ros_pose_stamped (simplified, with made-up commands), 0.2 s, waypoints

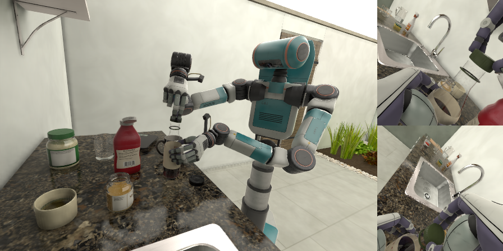R 606 -200 226, 17 -3 -99, 76 64 11, 31, tips 16 22 122, 24 68 123, 6 68 123, -8 28 65, -17 31 57. L 610 -204 106, 63 -74 -24, -76 -65 0, 56, tips 17 -11 123, 21 -82 123, 3 -81 123, -12 -81 120, -28 -78 107. Camera 1064 165 355, -80 -54 -26, -58 81 7
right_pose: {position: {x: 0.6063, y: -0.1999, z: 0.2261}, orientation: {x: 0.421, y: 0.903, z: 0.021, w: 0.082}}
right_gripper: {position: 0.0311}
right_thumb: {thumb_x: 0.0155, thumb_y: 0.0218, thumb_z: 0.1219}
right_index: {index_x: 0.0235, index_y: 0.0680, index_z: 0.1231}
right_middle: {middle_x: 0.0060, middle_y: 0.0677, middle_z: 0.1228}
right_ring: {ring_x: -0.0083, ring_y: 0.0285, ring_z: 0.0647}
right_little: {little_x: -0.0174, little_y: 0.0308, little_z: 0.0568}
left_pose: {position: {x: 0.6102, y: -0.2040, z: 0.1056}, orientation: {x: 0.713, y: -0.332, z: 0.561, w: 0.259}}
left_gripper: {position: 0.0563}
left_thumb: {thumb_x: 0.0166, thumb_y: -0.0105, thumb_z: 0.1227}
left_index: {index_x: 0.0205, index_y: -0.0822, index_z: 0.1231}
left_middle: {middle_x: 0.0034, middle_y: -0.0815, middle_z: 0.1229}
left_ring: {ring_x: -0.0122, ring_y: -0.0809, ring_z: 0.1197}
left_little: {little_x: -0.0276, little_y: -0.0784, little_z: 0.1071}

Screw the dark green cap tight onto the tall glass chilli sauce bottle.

right_pose: {position: {x: 0.6042, y: -0.1989, z: 0.2220}, orientation: {x: 0.421, y: 0.903, z: 0.023, w: 0.084}}
right_gripper: {position: 0.0160}
right_thumb: {thumb_x: 0.0162, thumb_y: 0.0384, thumb_z: 0.1172}
right_index: {index_x: 0.0228, index_y: 0.0585, index_z: 0.1217}
right_middle: {middle_x: 0.0059, middle_y: 0.0595, middle_z: 0.1205}
right_ring: {ring_x: -0.0086, ring_y: 0.0284, ring_z: 0.0635}
right_little: {little_x: -0.0166, little_y: 0.0307, little_z: 0.0582}
left_pose: {position: {x: 0.6088, y: -0.2022, z: 0.1059}, orientation: {x: 0.713, y: -0.332, z: 0.561, w: 0.259}}
left_gripper: {position: 0.0416}
left_thumb: {thumb_x: 0.0150, thumb_y: -0.0256, thumb_z: 0.1197}
left_index: {index_x: 0.0210, index_y: -0.0740, index_z: 0.1230}
left_middle: {middle_x: 0.0045, middle_y: -0.0756, middle_z: 0.1219}
left_ring: {ring_x: -0.0121, ring_y: -0.0773, ring_z: 0.1195}
left_little: {little_x: -0.0275, little_y: -0.0784, little_z: 0.1074}
